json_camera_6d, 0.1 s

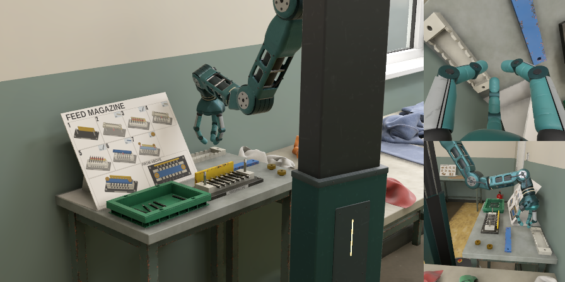R -3 -6 2337, 1 96 26, -27 25 -93, 26, tips 0 -21 153, 18 11 152, -18 10 153. Base. Camera 707, 0 -96 -27
{"arm": {"position": [-0.003, -0.006, 2.337], "rotation": [0.963, 0.065, -0.263, -0.271, 0.255, -0.928], "gripper": 0.026, "thumb": [0.000, -0.021, 0.153], "index": [0.018, 0.011, 0.152], "middle": [-0.018, 0.010, 0.153]}, "base": [0.000, 0.000, 0.000]}

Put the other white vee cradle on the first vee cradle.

{"arm": {"position": [-0.018, 0.006, 2.374], "rotation": [0.963, 0.068, -0.262, -0.271, 0.258, -0.927], "gripper": 0.026, "thumb": [0.000, -0.021, 0.153], "index": [0.019, 0.011, 0.152], "middle": [-0.018, 0.011, 0.153]}, "base": [0.000, 0.000, 0.000]}
